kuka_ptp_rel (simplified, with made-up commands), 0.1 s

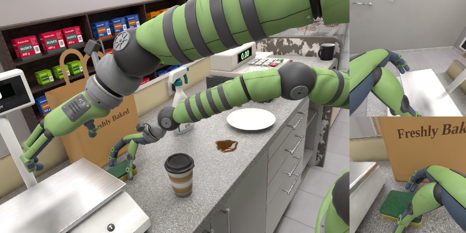R joints -55 80 -32 49 26 16 40, 703 421 25, 3 60 -80, 100 2 5, 92, tips 15 -13 143, 24 94 144, 6 94 144. L joints 41 -13 15 109 -59 37 111, 502 609 301, 60 5 -80, 8 -100 0, 106, tips 15 19 143, 23 -102 144, 6 -101 144. Torso joints 429. Camera 6 724 558, 70 -57 -44, -67 -73 -13

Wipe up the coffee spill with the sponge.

R: PTP_REL {A1 0.05, A2 0.16, A3 -0.08, A4 -0.30, A5 0.00, A6 0.15, A7 0.09}
R: GRIP(79.6)
R: SET_thumb({thumb_x 0.0, thumb_y 6.0, thumb_z 2.0})
R: SET_index({index_x 0.0, index_y -6.0, index_z 0.0})
R: SET_middle({middle_x 0.0, middle_y -5.0, middle_z 0.0})
